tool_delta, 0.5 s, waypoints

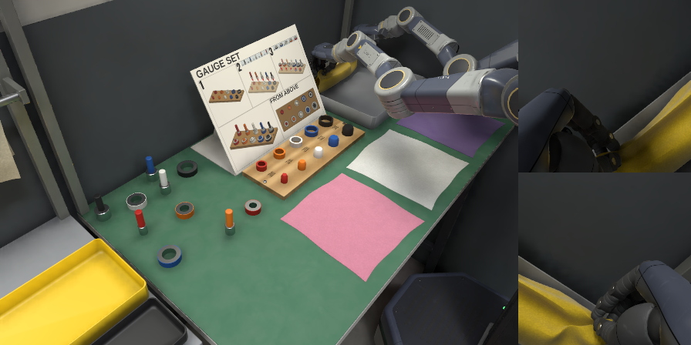R 341 670 1461, -29 94 19, -70 -34 62, 0, tips 15 44 122, 21 53 125, 2 53 126, -12 52 119, -27 49 109. L 213 669 1323, -14 94 32, 56 34 -76, 0, tips 17 -34 123, 22 -48 125, 5 -48 123, -12 -47 122, -28 -49 110. Base. Camera 1602, 0 65 76, 100 0 0

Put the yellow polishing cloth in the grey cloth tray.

R500450514499500500500t506531482i498480490m502489493r500501500l500500500 L506549515501500500500t503467483i497520489m500505497r500499500l500500500 B500500500
